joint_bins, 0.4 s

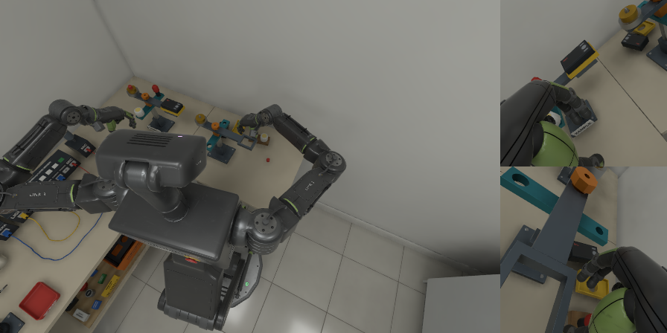R joints 79 33 -85 89 91 -53 -17, 516 -36 156, 0 1 -100, 34 94 1, 55, tips 15 12 124, 24 82 126, 6 82 125, -10 40 66, -21 39 60. L joints 83 114 -67 129 102 -63 2, 308 408 297, 1 -1 -100, -97 26 -1, 45, tips 15 -16 124, 24 -77 125, 6 -77 125, -10 -40 66, -22 -39 59. Torso joints 452. Base. Camera -96 -225 1017, 46 14 -88, 27 -96 -1

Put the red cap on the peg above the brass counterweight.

98 161 136 129 149 131 60 147 128 128 128 128 128 128 128 128 128 128 128 128 128 128 128 128 128 128 128 128 128 128 121 128 128 128 128 128 128 128 128 128 128 128 128 128 128 128 128 128 128 128
